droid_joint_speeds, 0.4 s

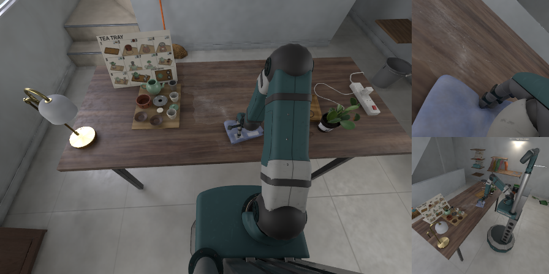R joints 3 51 120 -27 1, 545 -10 24, -2 1 -100, 100 -6 -2, 95, tips 18 -8 122, 21 97 126, 4 107 125. Torso joints 663. Base. Head 0 60. Camera 6 173 848, 50 0 -87, 0 -100 0

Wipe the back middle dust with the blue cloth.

[0.36, 0.03, -0.11, 0.09, 0.00, 0.03, 0.000, 0.000, 0.000, 0.000, 0.000, 0.000, -0.002, -0.003, 0.000, 0.000, 0.000, 0.000, 0.000, 0.00, 0.00]
